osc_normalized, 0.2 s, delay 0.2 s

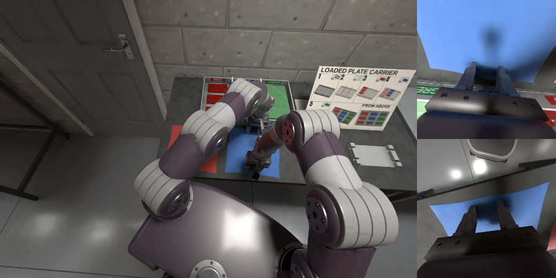R 377 5 17, 0 0 -100, -36 93 0, 46. L 563 78 18, 0 0 -100, -36 93 0, 46. Base. Camera 3 33 819, 44 24 -86, 48 -88 0

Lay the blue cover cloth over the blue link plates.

[-0.004, 0.004, -0.016, 0.000, 0.000, 0.000, 0.02, 0.002, -0.003, -0.013, 0.000, 0.000, 0.000, 0.02, 0.000, 0.000, 0.000]
